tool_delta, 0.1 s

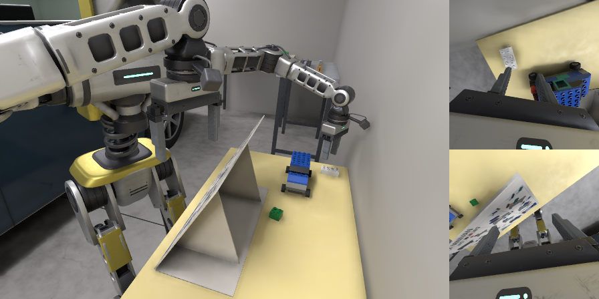R -60 212 437, 0 100 0, -70 0 -71, 110. L 388 430 832, 0 100 -1, -74 0 -67, 52. Base. Camera 532, 1 45 89, 100 -3 0

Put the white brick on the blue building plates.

R500500500 L498470532501500465500 B500500500
